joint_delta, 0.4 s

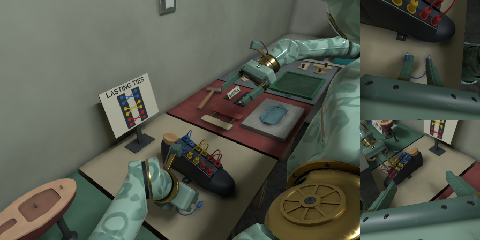R joints 66 88 -55 135 -80 40 -35, 440 -205 190, 41 75 -52, 87 -49 -2, 110. L joints 69 60 -73 131 -113 67 -44, 385 115 42, -1 -60 -80, -100 0 1, 28. Torso joints 231. Base. Camera 127 432 549, 55 -63 -55, -77 -64 -3

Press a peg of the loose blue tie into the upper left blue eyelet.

R500500500500499500500500 L380541571394782347237500 B500500500
